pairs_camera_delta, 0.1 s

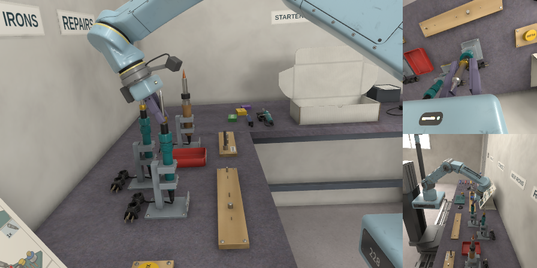R -90 -37 668, 48 85 22, -12 31 -94, 20. Base. Camera 404, -7 -95 -31

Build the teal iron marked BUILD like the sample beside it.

position x=+1 y=+0 z=+1 rotation rx=+0.0 ry=-0.4 rz=-0.2 grip=-11 | base forward=+0 left=+0 turn_left=+0.0
